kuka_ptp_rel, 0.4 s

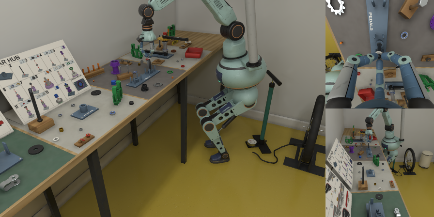R joints -16 23 84 -3 63 82, 507 141 921, 0 0 -100, 42 -91 0, 9, tips 0 -13 145, 11 6 145, -10 6 145. Torso joints 160. Base. Camera 515 1667 1428, -4 -86 -50, -100 7 -4

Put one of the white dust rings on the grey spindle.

PTP_REL {A1 0.21, A2 2.51, A3 2.49, A4 -0.13, A5 -4.98, A6 0.11}
GRIP(0.0)
